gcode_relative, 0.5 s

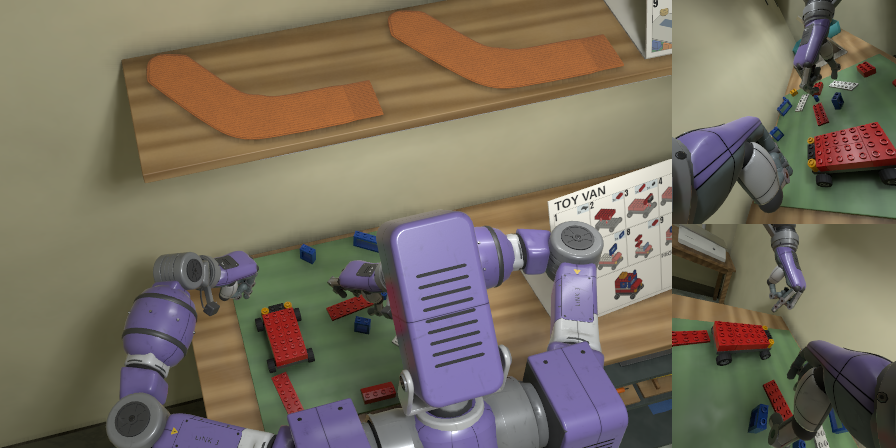R 475 25 876, 2 1 -100, 74 67 2, 33, tips 16 12 115, 16 76 108, 6 43 74, -10 40 67. L 552 233 889, 3 -8 -100, -45 89 -8, 0, tips 21 -44 80, 18 -46 124, 6 -44 74, -10 -40 66. Base. Camera -371 313 2361, 57 -16 -81, -28 -96 0

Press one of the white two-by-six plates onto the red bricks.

T1 G91 G1 X-32.5 Y-90.5 Z-47.4 A0.6 B-0.1 C-3.5 S20.8
T1 M100 (thumb) 0.8 9.0 -3.0
T1 M100 (index) 1.2 -5.8 -1.6
T1 M100 (middle) -0.4 0.4 -1.2
T1 M100 (ring) 0.0 0.0 -0.9
T2 G91 G1 X27.7 Y8.9 Z1.6 A3.1 B1.6 C2.5 S0.0
